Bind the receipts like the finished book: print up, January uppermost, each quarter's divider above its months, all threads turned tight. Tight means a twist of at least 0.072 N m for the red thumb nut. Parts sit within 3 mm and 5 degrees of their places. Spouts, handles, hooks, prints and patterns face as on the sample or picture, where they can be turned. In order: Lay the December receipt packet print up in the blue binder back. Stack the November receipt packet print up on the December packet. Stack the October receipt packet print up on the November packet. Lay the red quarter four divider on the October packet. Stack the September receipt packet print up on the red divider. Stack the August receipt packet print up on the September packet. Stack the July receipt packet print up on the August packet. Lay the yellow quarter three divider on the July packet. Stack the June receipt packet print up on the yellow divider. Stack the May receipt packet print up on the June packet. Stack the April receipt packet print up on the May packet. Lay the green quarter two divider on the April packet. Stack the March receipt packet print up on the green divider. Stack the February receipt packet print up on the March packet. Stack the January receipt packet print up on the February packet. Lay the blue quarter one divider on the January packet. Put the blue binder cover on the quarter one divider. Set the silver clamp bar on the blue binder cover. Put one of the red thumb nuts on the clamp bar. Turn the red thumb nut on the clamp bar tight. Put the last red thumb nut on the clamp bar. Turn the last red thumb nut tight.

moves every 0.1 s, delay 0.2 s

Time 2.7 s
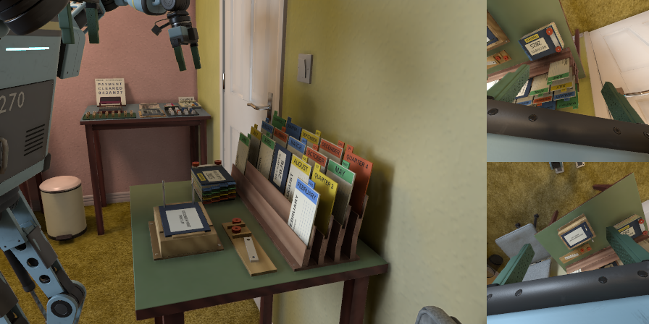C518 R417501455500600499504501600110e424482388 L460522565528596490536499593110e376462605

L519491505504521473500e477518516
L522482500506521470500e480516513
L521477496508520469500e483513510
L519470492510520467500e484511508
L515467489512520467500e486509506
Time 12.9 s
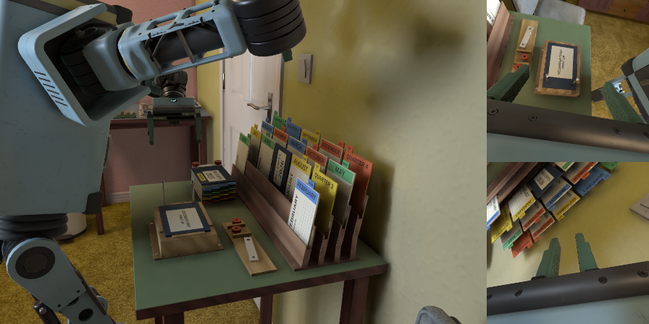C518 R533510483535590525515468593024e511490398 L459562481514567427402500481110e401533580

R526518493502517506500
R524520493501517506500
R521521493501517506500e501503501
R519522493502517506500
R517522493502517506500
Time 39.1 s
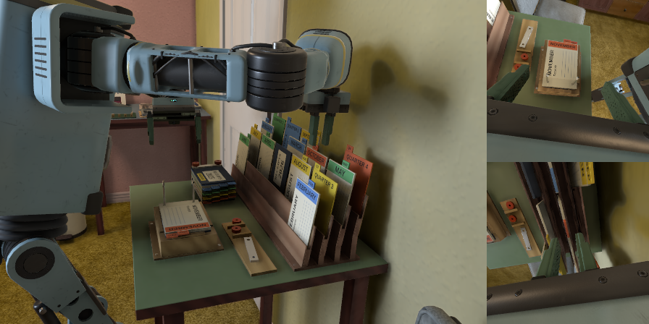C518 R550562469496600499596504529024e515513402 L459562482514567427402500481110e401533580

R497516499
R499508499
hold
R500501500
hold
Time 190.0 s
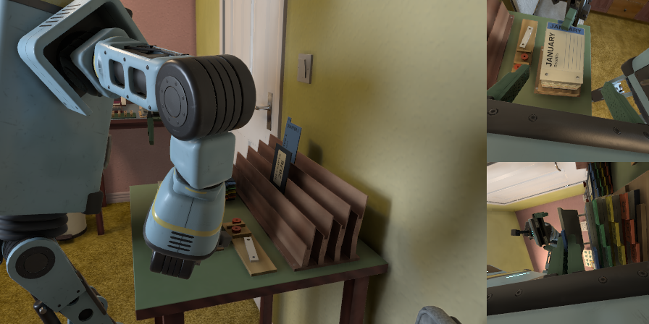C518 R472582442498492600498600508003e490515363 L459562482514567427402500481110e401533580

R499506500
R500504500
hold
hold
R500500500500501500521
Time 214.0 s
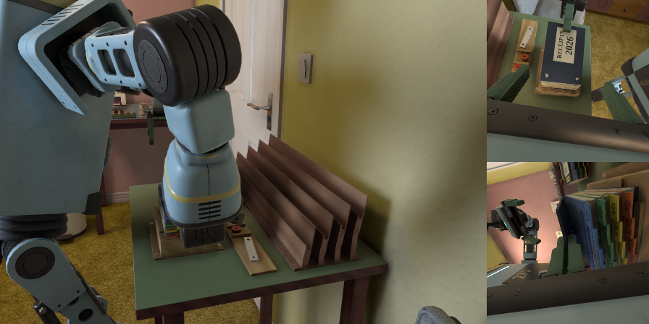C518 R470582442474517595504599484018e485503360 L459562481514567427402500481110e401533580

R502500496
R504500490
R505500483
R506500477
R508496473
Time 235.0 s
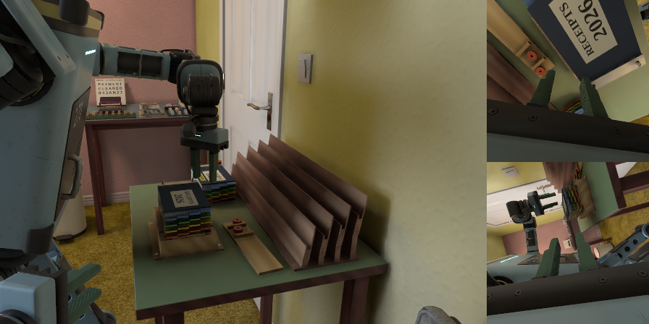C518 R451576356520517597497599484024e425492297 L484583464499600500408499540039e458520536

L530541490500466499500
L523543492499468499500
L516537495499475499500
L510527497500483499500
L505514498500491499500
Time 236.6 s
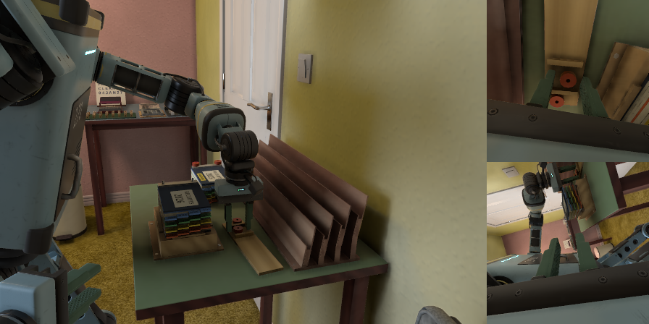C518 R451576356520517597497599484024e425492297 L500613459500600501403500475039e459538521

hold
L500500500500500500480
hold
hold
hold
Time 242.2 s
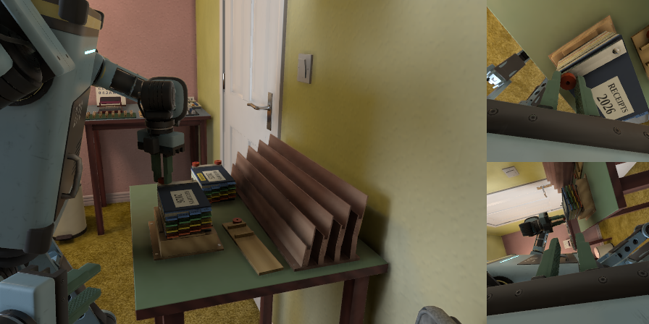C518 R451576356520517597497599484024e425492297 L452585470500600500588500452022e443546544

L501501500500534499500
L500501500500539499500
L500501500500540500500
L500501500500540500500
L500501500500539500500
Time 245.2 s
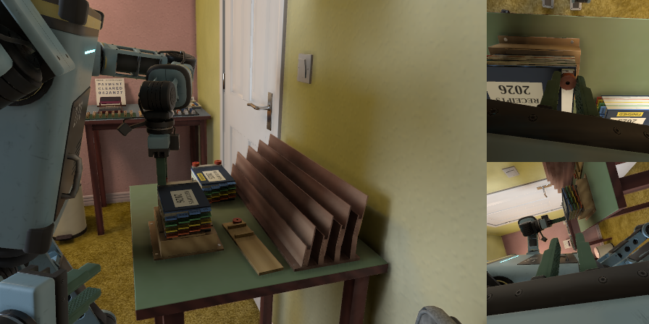C518 R451576356520517597497599484024e425492297 L451585470500600500505500600022e452519546

L501501500500539500500
L501501500500539500500
L501501500500538500500
L501501500500538500500
L501501500500539499500
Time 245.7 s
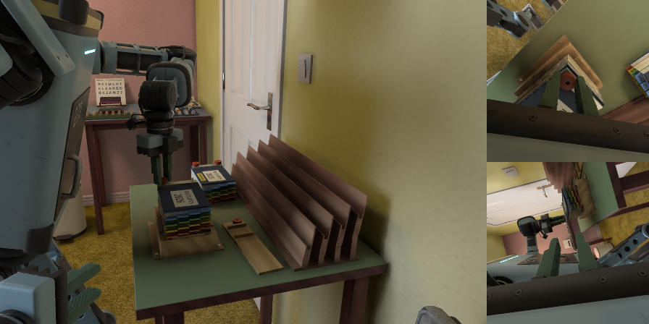C518 R451576356520517597497599484024e425492297 L452585470500600500570500571022e453515546

L501501500500538500500
L501501500500528500500
L500501500500512500500
hold
L500501500500500500500
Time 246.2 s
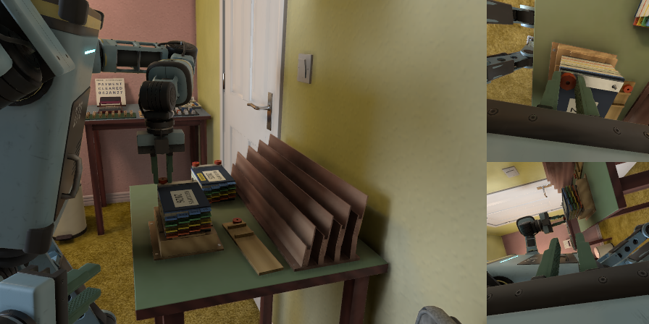C518 R451576356520517597497599484024e425492297 L452585470500600500597500524022e453512545

L500500500500500500511
hold
hold
L500500500500485500500
L500500500500463500500
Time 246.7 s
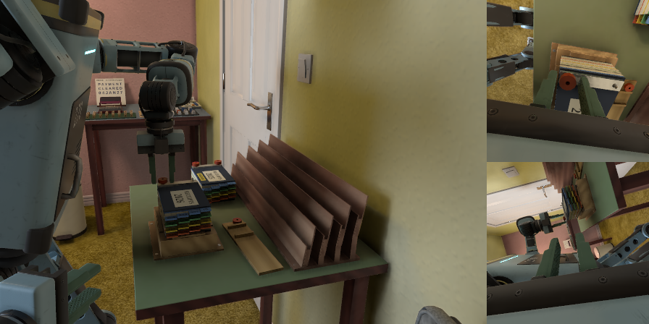C518 R451576356520517597497599484024e425492297 L452585470500600500597500523033e454512545

L500500500500450500500
L500500500500446500500
L500500499500446500500
L500500500500447500500
L500500500500446500500
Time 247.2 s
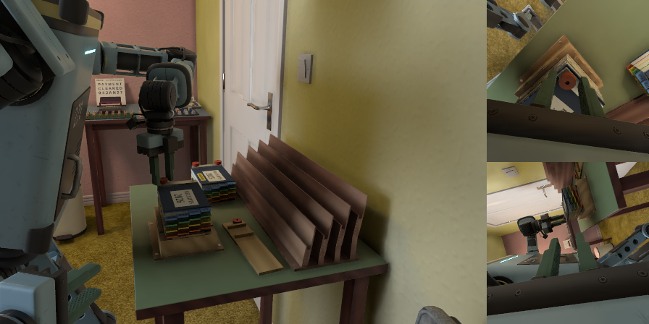C518 R451576356520517597497599484024e425492297 L452585470500600500544500590033e452518546

L500500500500446500500e498509501
L500500500500446500500
L500500500500446500500
L500500500500446500500
L500500500500446500500
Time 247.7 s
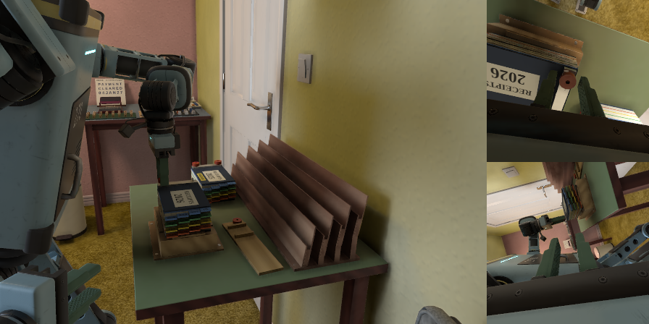C518 R451576356520517597497599484024e425492297 L452585470500600500446500584033e451524547

L500501500500446500500
L500501500500446500500
L500500500500446500500
L500500500500446500500e497510499
L500500499500447500500
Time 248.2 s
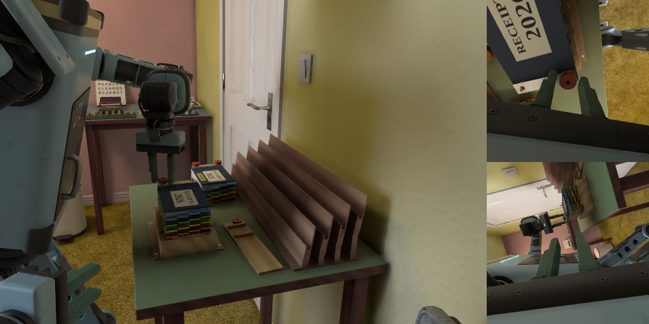C518 R451576356520517597497599484024e425492297 L452585470500600500400500497033e448532547

L500500500500446500500
L500500500500446500500
L500500500500446500500
L500500500500446500500
L500500500500447500500
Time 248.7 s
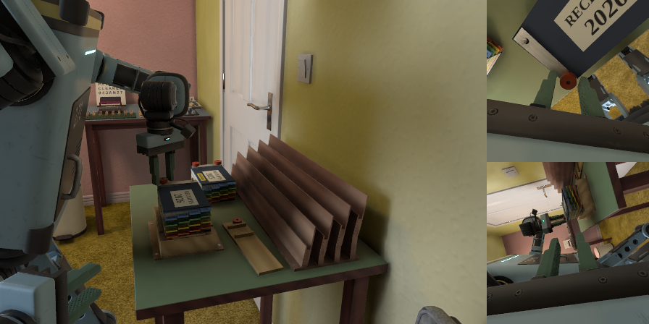C518 R451576356520517597497599484024e425492297 L452585470500600500451500413033e446539546

L500500499500446500500
L500500499500446500500
L500501500500446500500
L500501500500446500500e494513496
L500500500500446500500
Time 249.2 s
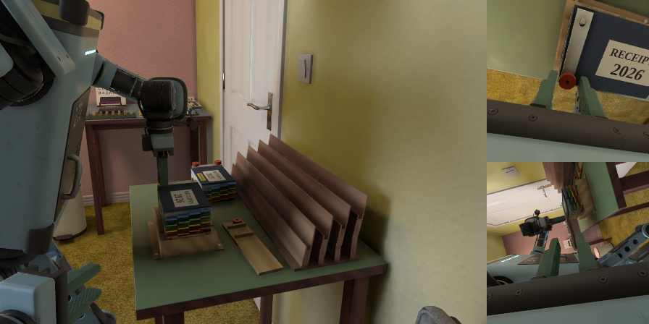C518 R451576356520517597497599484024e425492297 L452585470500600500549500413033e442548544

L500500500500446500500
L500500500500461500500
L500500500500483500500
L500500500
hold
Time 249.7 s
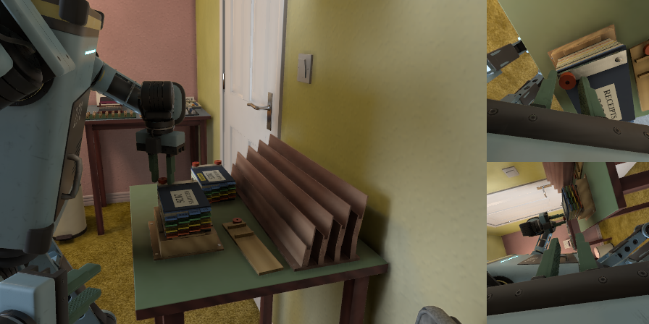C518 R451576356520517597497599484024e425492297 L452585470500600500596500472033e439555542

L500500500500500500486
L500500500
Le503494502
hold
hold
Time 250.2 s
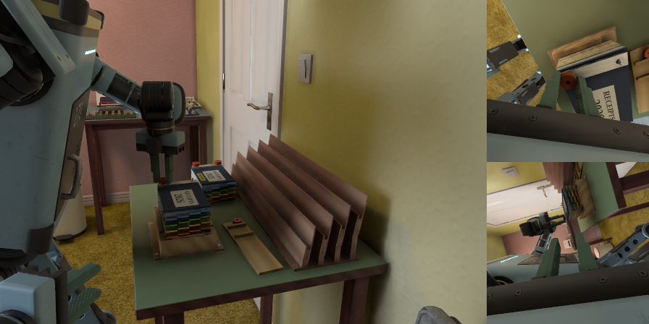C518 R451576356520517597497599484024e425492297 L452585470500600500596500472024e440554542

L500500500500515500495e509481506
L500500500500536500500e519456513
L500500500501549500500e517457510
L500500501501552500500
L499500500500553500500
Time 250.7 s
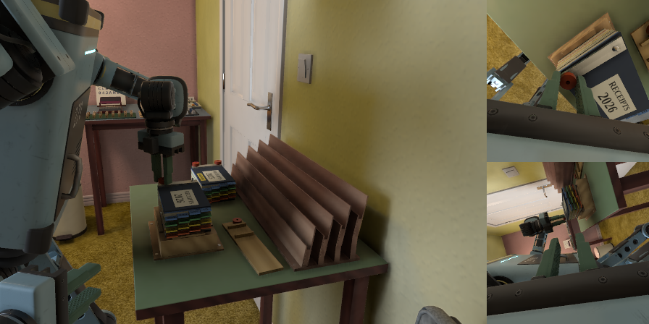C518 R451576356520517597497599484024e425492297 L452585470500600500573500432024e445540546

L500500501500553500500
L500500501501554500500e507484501
L500500500501553500500
L500500500500554500500
L500500500500554500500
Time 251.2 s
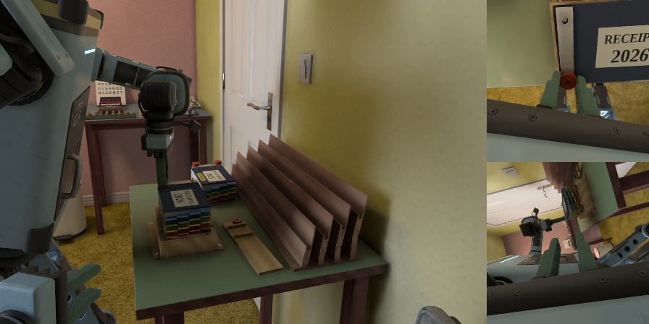C518 R451576356520517597497599484024e425492297 L452585470500600500481500402024e448532547

L500500500500553500500e505485499
L500500500500554500500
L500500500500554499500
L500500500500553499500
L500500500500553500500
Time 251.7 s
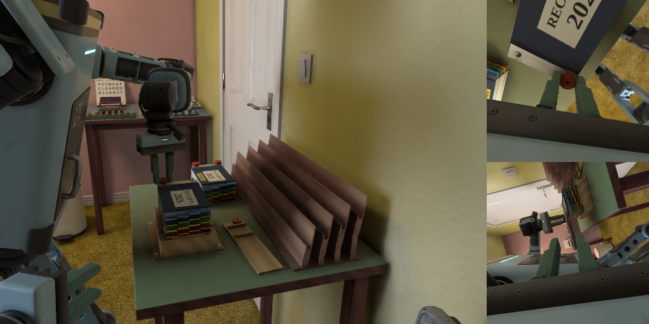C518 R451576356520517597497599484024e425492297 L452585470500600500406500465024e450525547

L500500500500553500500e504486498
L500500500500554499500
L500500500500554499500
L500500500500553500500
L500500500500553500500e503487498
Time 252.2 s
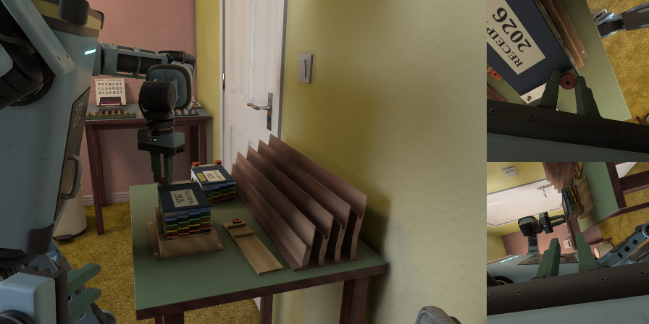C518 R451576356520517597497599484024e425492297 L452585470500600500421500561024e452519546

L499500500500553500500
L499501500500554500500
L500501500500553500500
L500501500500554500500e502488498
L500501500499553500500
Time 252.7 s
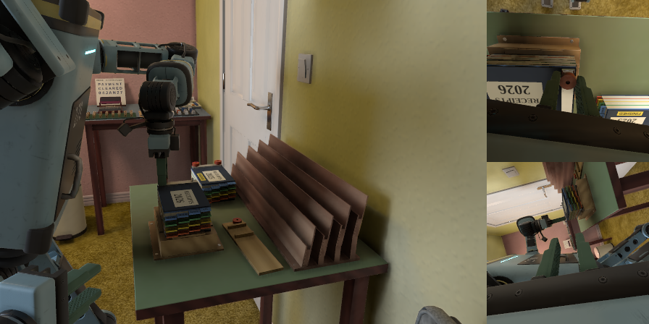C518 R451576356520517597497599484024e425492297 L452585470500600501511499599024e454513545

L500501500500554500500
L500501500500554500500
L500501500500553500500e502489497
L500501501500539500500
L500501501500518500500
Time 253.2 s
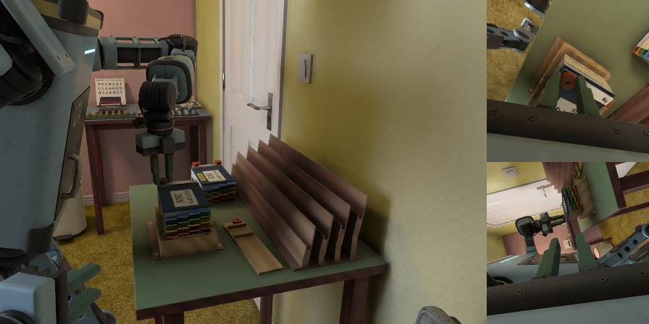C518 R451576356520517597497599484024e425492297 L452586470500600500590500543024e455507543

hold
hold
L500501500500499500510
hold
L500500500
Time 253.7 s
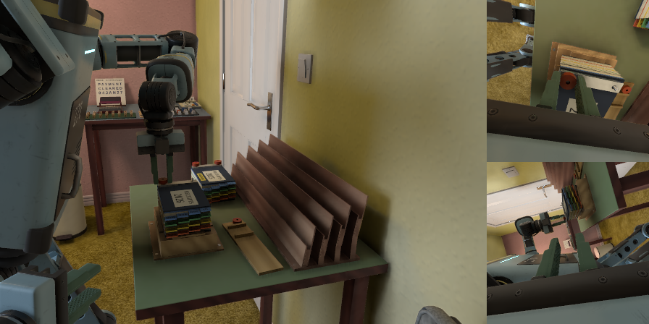C518 R451576356520517597497599484024e425492297 L452586470500600500596500528032e455506543

hold
L500499500500495500500
L500499500500475500500
L500499500500455500500
L500499500500447500500
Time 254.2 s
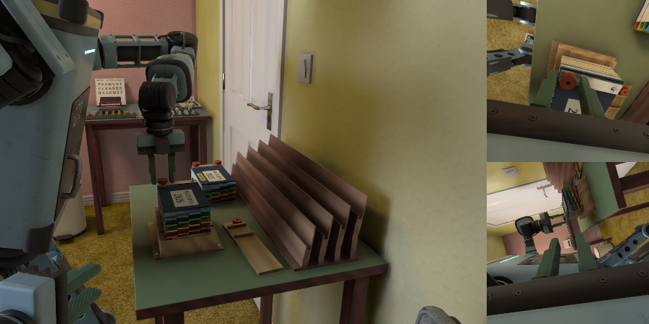C518 R451576356520517597497599484024e425492297 L452585470500600500590500544034e455507543

L500499500499447500500e498508503
L500500500499446500500
L500500500500446500500
L500500500500446500500
L501500500500446500500e498509502
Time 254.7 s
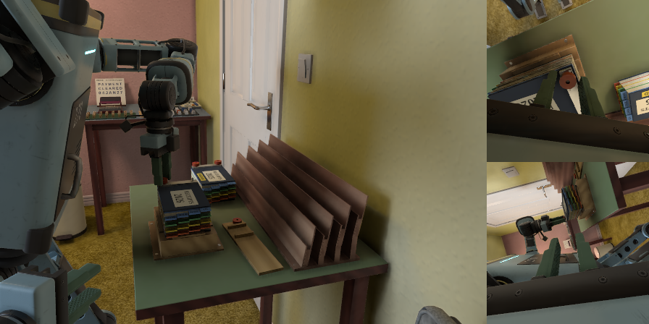C518 R451576356520517597497599484024e425492297 L451585470500600500510500600034e454512545

L500500500500446500500
L500500500500446500500
L500501500500446500500
L500500500500446500500e497510502
L500500500500446500500
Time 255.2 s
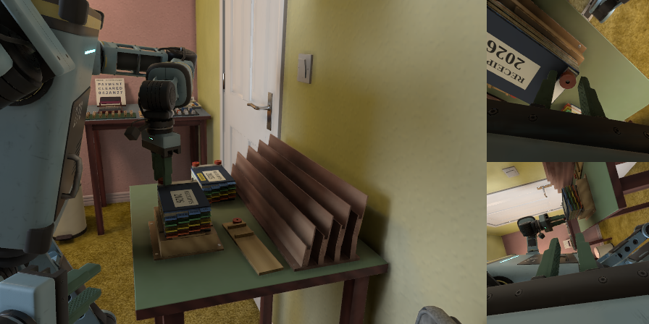C518 R451576356520517597497599484024e425492297 L452585470500600500420500560034e452518546

L500500500499447500500
L500501500500446500500
L500500500500446500500e498510500
L500500500500446500500
L500500500500446500500
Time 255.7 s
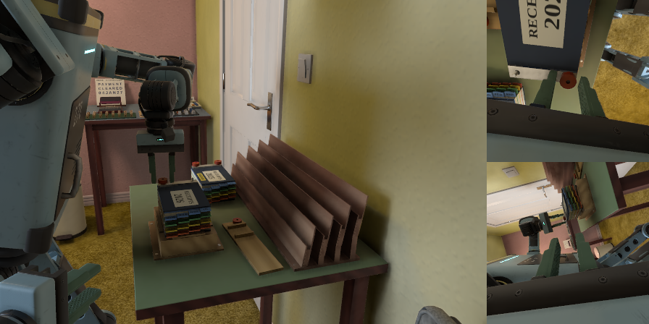C518 R451576356520517597497599484024e425492297 L452585470500600500407500462034e450525547

L500500500500446500500
L500500500500446500500
L500500500500446500500e497511499
L500500500500447500500
L500500500500446500500
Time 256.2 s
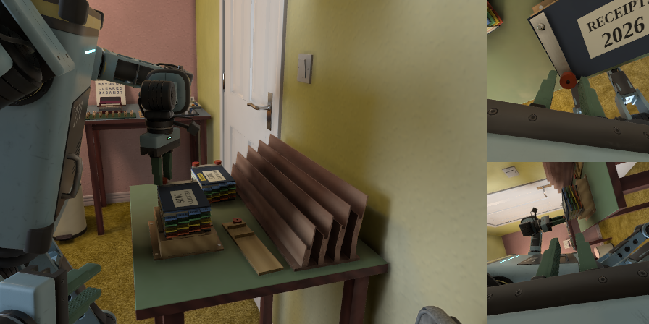C518 R451576356520517597497599484024e425492297 L452585470500600500485500401034e448532547

L500500500500446500500
L500500500500446500500e496512498
L500500499500447500500
L500501499500447500500
L500500500500451500500
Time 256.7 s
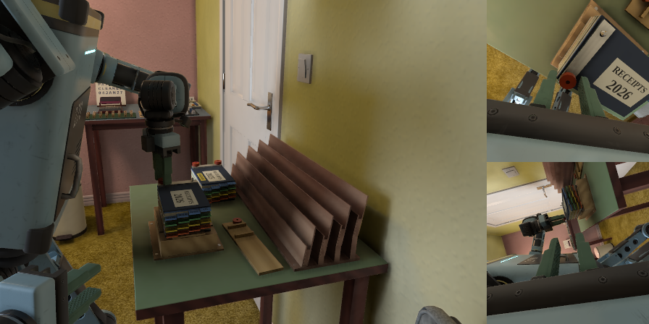C518 R451576356520517597497599484024e425492297 L452585470500600500576500435034e446539546

L500500500500471500500
hold
L500500500500499500500
hold
L500500500500500500485
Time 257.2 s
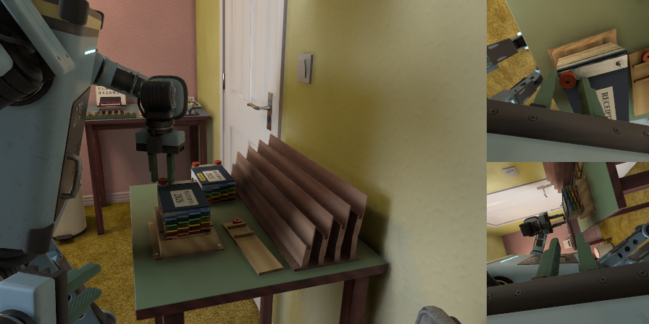C518 R451576356520517597497599484024e425492297 L452585470500600500597500477034e444543545

L500500501
hold
hold
L500500500500505500500
L500500500500525500500
L500500500500545500500e506485502
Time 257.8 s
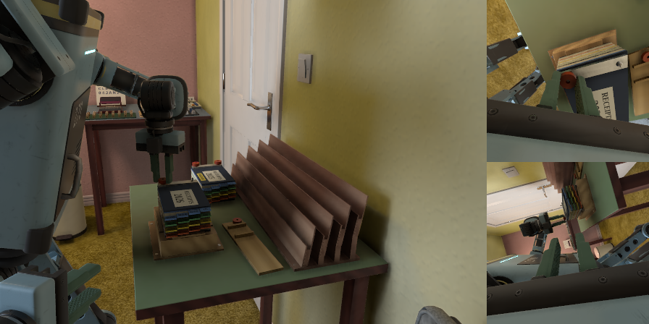C518 R451576356520517597497599484024e425492297 L452585470500600500597500476023e444543546

L500500500501553500500
L500500500501554500500
L500500500500554500500
L500500500500554500500e505484502
L500500500500553500500
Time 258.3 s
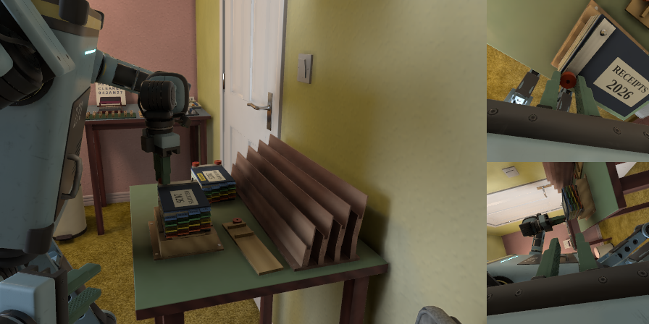C518 R451576356520517597497599484024e425492297 L452585470500600500544500410023e447536547

L500500500500554500500
L500500500500554500500
L500501500500554500500e505485500
L500501500500554499500
L500501500500554499500
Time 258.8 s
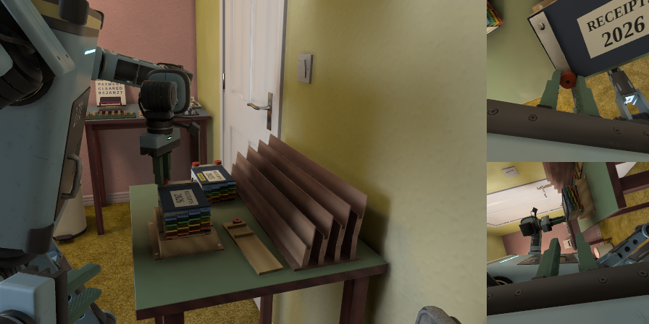C518 R451576356520517597497599484024e425492297 L452585470500600500446500416023e450528547

L500501500500554500500
L499501500500554500500
L499501500500553500500e504486498
L499501500500553500500
L500501500500554500500
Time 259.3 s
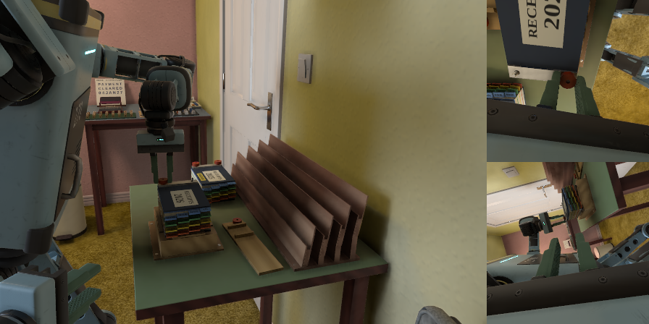C518 R451576356520517597497599484024e425492297 L452585470500600500400500502023e451521547

L499501500500554500500
L499501500500554500500
L499501500500554500500e503487498
L499501500500554500500
L499501500500554500500
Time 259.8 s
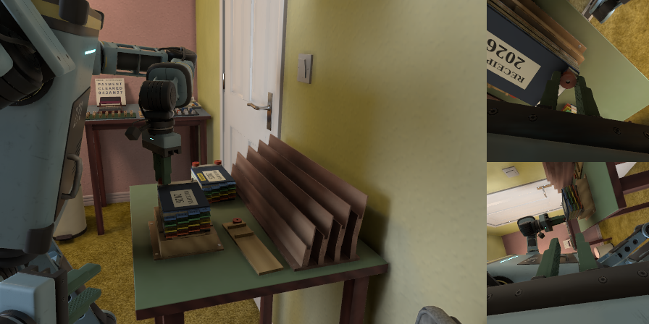C518 R451576356520517597497599484024e425492297 L452585470500600500450500587023e453515545

L499501501500554500500
L499501501500555500500
L499501501500555500500e502488497
L499501501500554500500
L499501501500554501500
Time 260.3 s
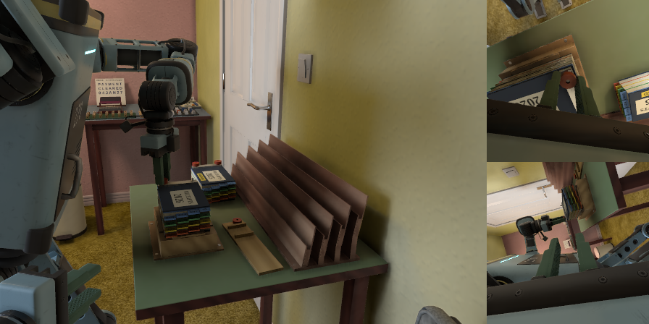C518 R451576356520517597497599484024e425492297 L452585470501600500549500587023e454509544

L499501501501550501500
L499501501501529500500
L500501501500509500500
hold
hold
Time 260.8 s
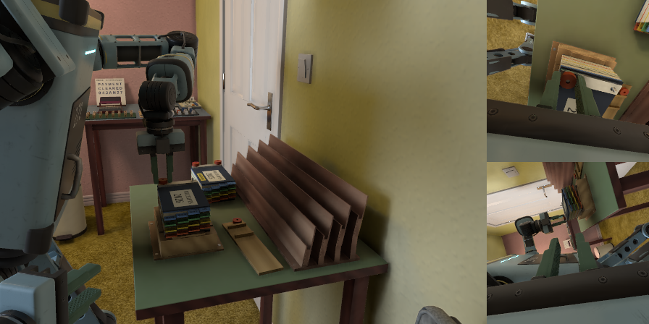C518 R451576356520517597497599484024e425492297 L452585470500600500596500529023e455506543

L500500500
hold
hold
hold
L500500500500500500510
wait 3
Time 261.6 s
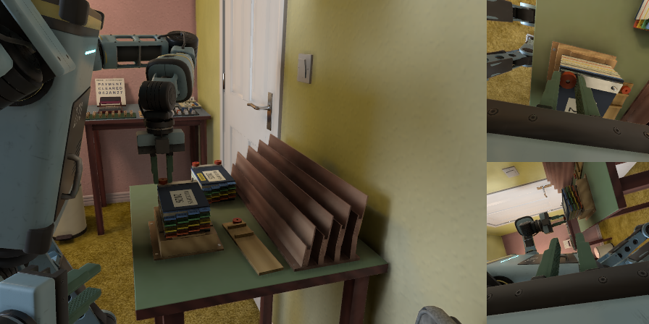C518 R451576356520517597497599484024e425492297 L452585470500600500596500529032e455506543

L500500500500497500500
L500500500500480500500
L500500501500459500500
L500501501500449500500
L500500500500447500500e499509502
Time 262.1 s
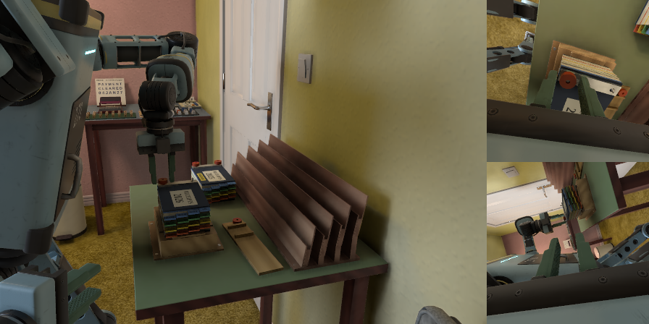C518 R451576356520517597497599484024e425492297 L452585470500600500587500549033e454508544

L500500500500446500500
L500500500500445500500
L499500500500446500500
L500500500499447500500e497509502
L500500500499447500500
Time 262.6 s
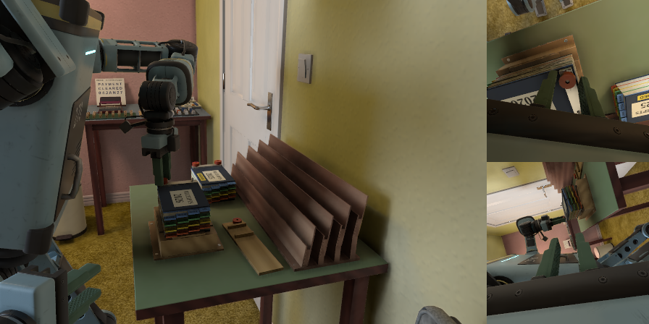C518 R451576356520517597497599484024e425492297 L452585470500600501503499600033e453514545

L500500500500446500500
L500501499500446500500
L500500499500446500500
L500500500500446500500e498509501
L500500500500446500500
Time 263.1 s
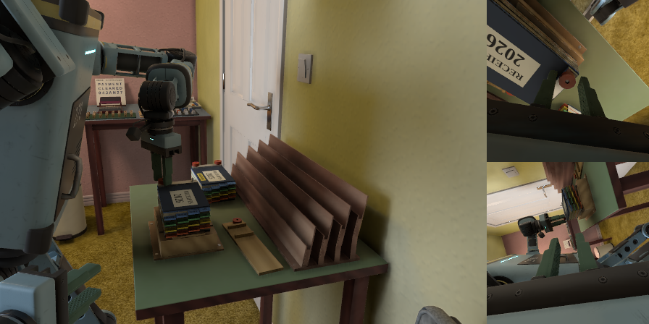C518 R451576356520517597497599484024e425492297 L452585470500600500416500555033e452520546

L500500500500446500500
L500500500500446500500
L500500500500447500500
L500500500500446500500e497510501
L500500500500446500500
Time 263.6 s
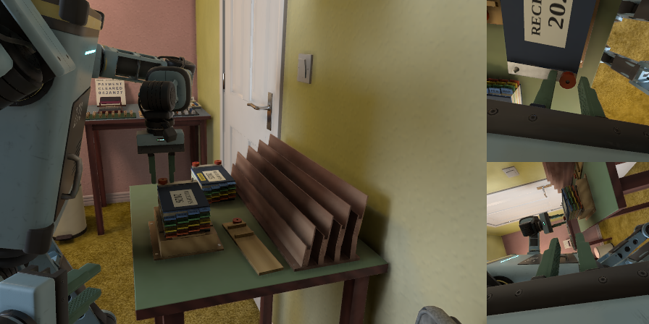C518 R451576356520517597497599484024e425492297 L452585470500600500410500457033e450527547

L500500500500446500500
L500501500500447500500
L500500500500446500500
L500500500500446500500e496511499
L500500500500446500500
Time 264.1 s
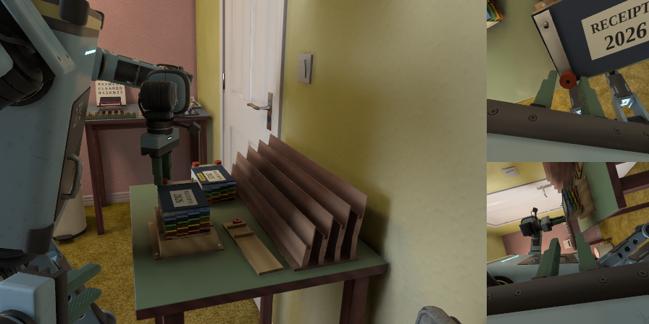C518 R451576356520517597497599484024e425492297 L452585470500600500491500400033e448534547

L500500500500446500500
L500501500500446500500
L500500500500447500500
L500500499500449500500e496512497
L500500499500467500500
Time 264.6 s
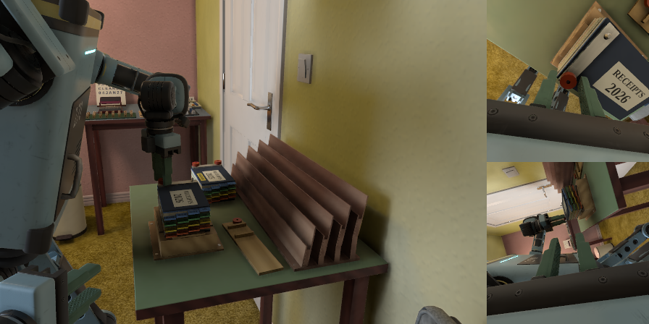C518 R451576356520517597497599484024e425492297 L452585470500600500581500441033e445542546

L500500500
L500500500500498500500
hold
hold
L500500500500500500478
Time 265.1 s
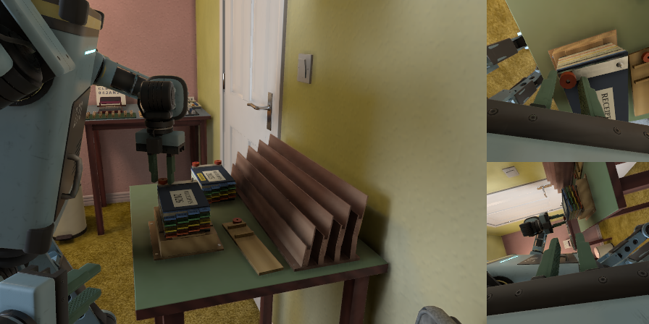C518 R451576356520517597497599484024e425492297 L452585470500600500597500477033e444543546

hold
L500500501
hold
L500500501500503500500
L500500501500521500500
L500500501501542500500
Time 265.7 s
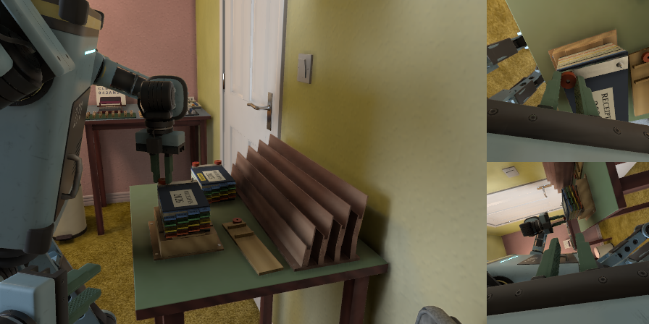C518 R451576356520517597497599484024e425492297 L452585470500600500597500477022e444543546

L500500501501553500500
L500500501500555500500e507483502
L500500501500554500500
L500500501501555500500
L500500501500555499500
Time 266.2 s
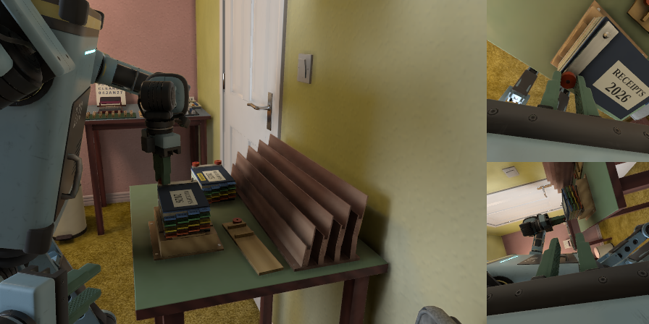C518 R451576356520517597497599484024e425492297 L452585470500600500549500413022e447536547

L500500501500555499500e504484501
L500500500500555500500
L500501500500555500500
L499501500500555500500
L499501500500553500500e504486500
